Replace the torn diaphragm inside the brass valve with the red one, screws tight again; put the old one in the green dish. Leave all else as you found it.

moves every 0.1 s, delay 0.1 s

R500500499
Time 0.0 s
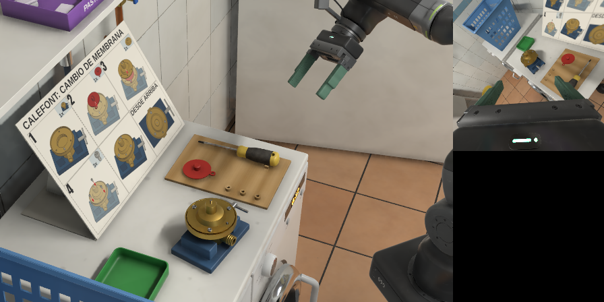C541 R541720554442561446461537584110e621657509

R499502499500501502500
R499505500499503505500
R498508501499505509500
R496512502499506513500
R495515503499508514500
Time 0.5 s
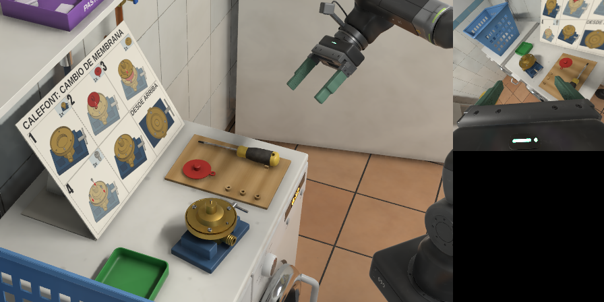C541 R540724555431551449462534586110e622657508

R495516503499510514500
R496516503499511514500
R497516504500512513500
R496517504501513511500
R496518504501513510500
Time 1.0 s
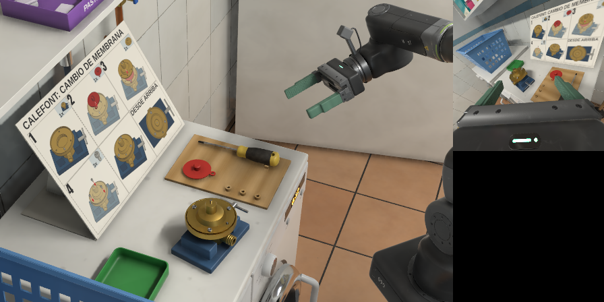C541 R537733557411531466473526593110e621657510

R497519505501514509500
R497520506502515507460
R497521506503516505460
R497522506504517503460
R498524506504517501500
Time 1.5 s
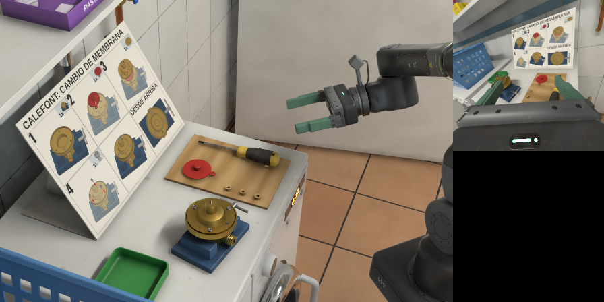C541 R535744561402520494498520598108e619657513

R498526506504516499460
R499527507505515496478
R499528506506515494500
R499529506505514492500
R499530506505512489500
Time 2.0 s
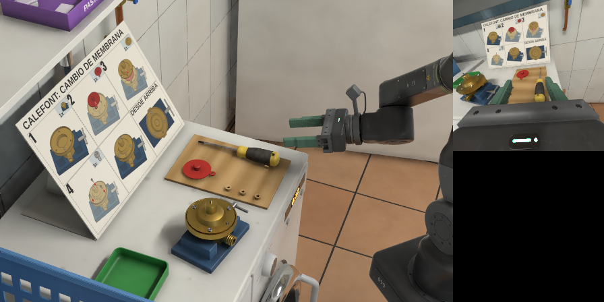C541 R534759565407527524528510596064e615658520

R500526504504510489500
R500519502503507491500
R501511501502503494500
R501504500
hold
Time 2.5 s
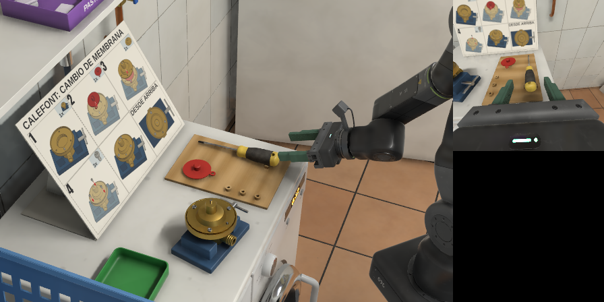C541 R534769567414538535538500592064e611659524

hold
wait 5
R490510503
R480521508
R476525511
R478521510
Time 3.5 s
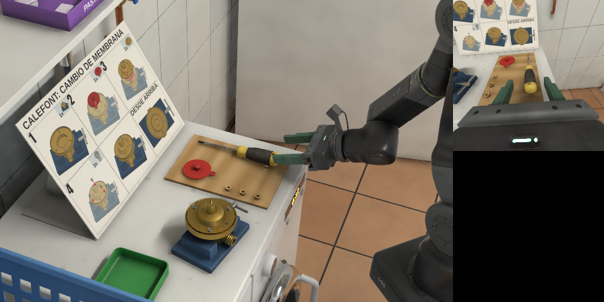C541 R529774569415538536538500592064e601663537

R479517509
R480513507
R486508505
R493503502
R498500500
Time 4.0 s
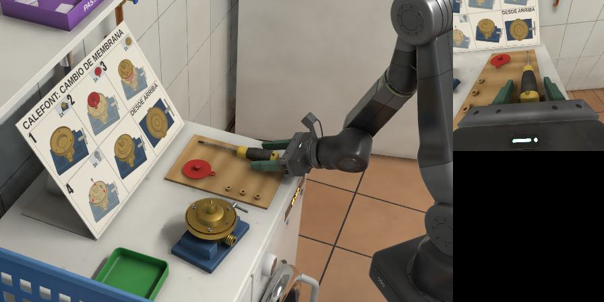C541 R519782574414538535538500592064e591669546

hold
R501500499500499500460
R501500499500499500460
R500499500500500500460
R500499499500500500460
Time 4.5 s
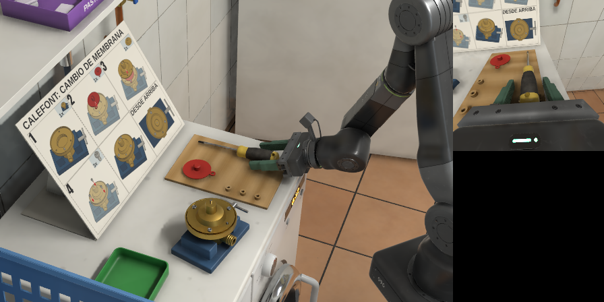C541 R519782574414538535538500593039e591669546

R500499499500500500467
hold
hold
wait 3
R502488498499498499500
R504476498498495498500
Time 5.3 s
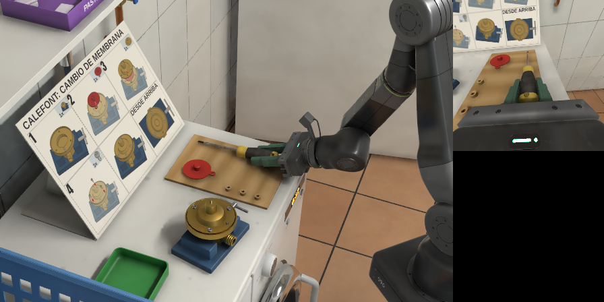C541 R518780573414539533536501593033e593667544

R507471498496491496500
R508472500495488494500
R509473502495486493500
R508473501495485492500
R507475499496485492500
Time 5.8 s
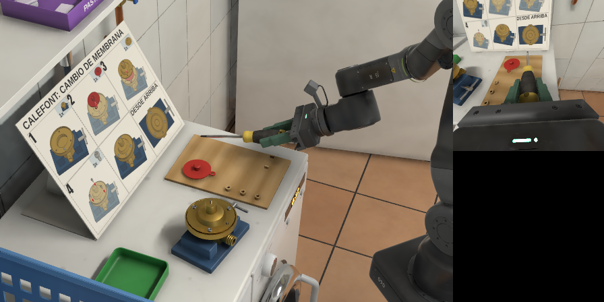C541 R523765574414550509514506599033e608659525

R507477497497485492500
R506480495497484491500
R505481494498484491500
R504481491499484491500
R503481489499484491500
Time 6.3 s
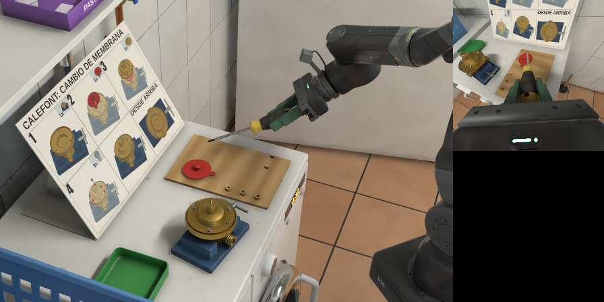C541 R526754571425564483487510599033e612658520

R502480486501485491500
R501479484502486490500
R501477479504487489500
R500476476506488488500
R499475472507490487500
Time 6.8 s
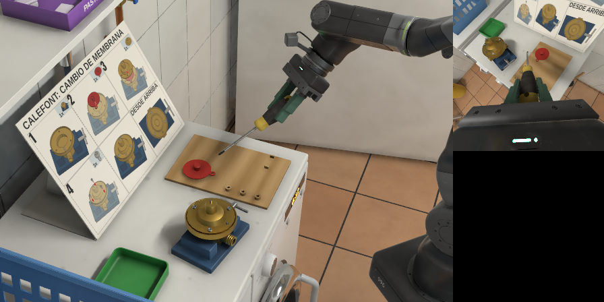C541 R527742562446579470464510593033e614658514

R498474469507492486500
R497474466508494486500
R496476465509495486500
R495478463509497486500
R492480462509499486500
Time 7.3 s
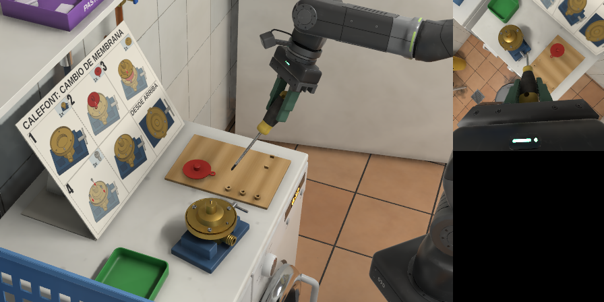C541 R525729544472594480456506590033e620657509

R488484461509500485500
R484489460509500485500
R479495461508501485500
R476498463508503485500
R475502467507503485500
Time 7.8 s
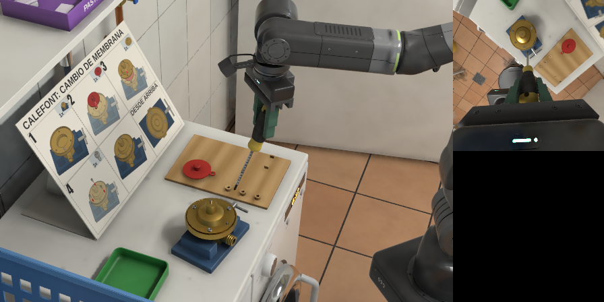C541 R516724523501600498459502591033e606658508

R476504471507503486500
R480504478506503487500
R484504486505503488500
R491503494503503492500
hold
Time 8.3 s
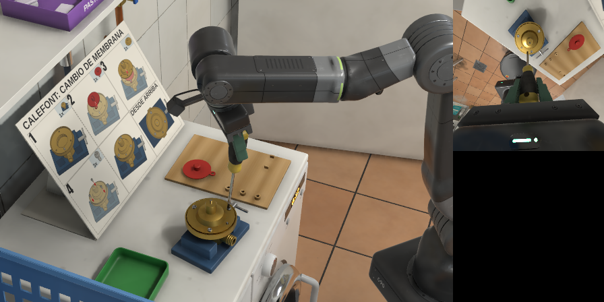C541 R506726513524597508465500594033e584664503

hold
hold
hold
hold
R502499501
hold
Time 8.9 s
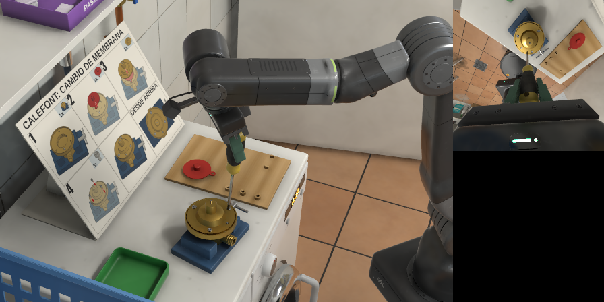C541 R506726513524597508465501594033e584664503

hold
hold
R500502507
R499504513
R500504510
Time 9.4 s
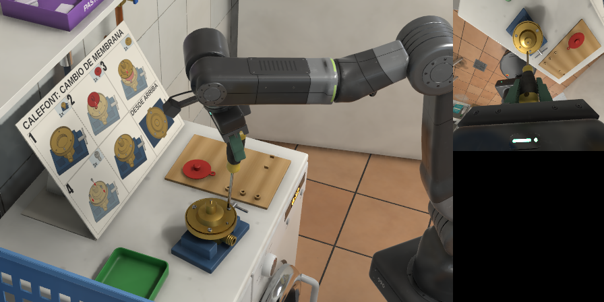C541 R505727516524597508465501594033e584664504

R502503503
R502502500
hold
hold
hold
R503501500
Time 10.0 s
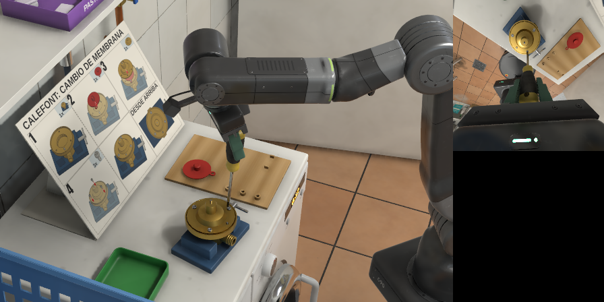C541 R506729517524597508465501594033e584664505

R504503501
R503503500
R502503500
hold
hold
